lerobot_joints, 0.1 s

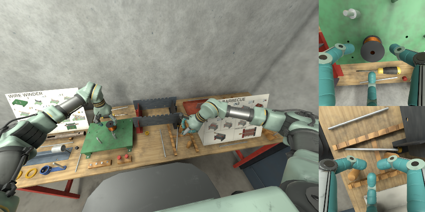R joints 60 59 -82 112 -122 68 -100, 439 -228 925, 11 36 -93, 68 -70 -19, 22, tips 0 -19 133, 17 9 132, -17 9 133. L joints 68 33 -72 78 -145 111 120, 570 233 953, -1 0 -100, -42 91 1, 76, tips 0 46 147, 40 -23 147, -40 -23 146. Torso joints 487. Base. Camera 106 -14 1523, 68 -11 -72, -16 -99 0
{"right_j1.pos": 60.0, "right_j2.pos": 59.2, "right_j3.pos": -82.3, "right_j4.pos": 112.3, "right_j5.pos": -122.0, "right_j6.pos": 68.2, "right_j7.pos": -99.8, "right_grip.pos": 16, "right_thumb_x.pos": 0.0, "right_thumb_y.pos": -19.2, "right_thumb_z.pos": 132.8, "right_index_x.pos": 17.0, "right_index_y.pos": 9.3, "right_index_z.pos": 132.4, "right_middle_x.pos": -16.6, "right_middle_y.pos": 9.3, "right_middle_z.pos": 132.5, "left_j1.pos": 67.7, "left_j2.pos": 33.5, "left_j3.pos": -72.3, "left_j4.pos": 77.5, "left_j5.pos": -144.8, "left_j6.pos": 110.9, "left_j7.pos": 120.1, "left_grip.pos": 53, "left_thumb_x.pos": 0.0, "left_thumb_y.pos": 46.0, "left_thumb_z.pos": 146.9, "left_index_x.pos": 39.7, "left_index_y.pos": -22.5, "left_index_z.pos": 146.7, "left_middle_x.pos": -39.7, "left_middle_y.pos": -22.6, "left_middle_z.pos": 146.3, "t1.pos": 486.6, "forward.pos": 0.0, "left.pos": 0.0, "turn_left.pos": 0.0}

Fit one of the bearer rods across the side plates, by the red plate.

{"right_j1.pos": 55.4, "right_j2.pos": 54.4, "right_j3.pos": -83.2, "right_j4.pos": 107.6, "right_j5.pos": -126.2, "right_j6.pos": 63.7, "right_j7.pos": -96.9, "right_grip.pos": 16, "right_thumb_x.pos": 0.0, "right_thumb_y.pos": -20.0, "right_thumb_z.pos": 132.7, "right_index_x.pos": 17.3, "right_index_y.pos": 9.4, "right_index_z.pos": 132.6, "right_middle_x.pos": -16.9, "right_middle_y.pos": 9.4, "right_middle_z.pos": 132.7, "left_j1.pos": 67.7, "left_j2.pos": 33.5, "left_j3.pos": -72.3, "left_j4.pos": 77.6, "left_j5.pos": -144.9, "left_j6.pos": 110.9, "left_j7.pos": 120.1, "left_grip.pos": 53, "left_thumb_x.pos": 0.0, "left_thumb_y.pos": 46.2, "left_thumb_z.pos": 146.9, "left_index_x.pos": 40.4, "left_index_y.pos": -22.6, "left_index_z.pos": 146.6, "left_middle_x.pos": -40.1, "left_middle_y.pos": -22.6, "left_middle_z.pos": 146.3, "t1.pos": 486.6, "forward.pos": 0.1, "left.pos": -0.1, "turn_left.pos": 0.0}
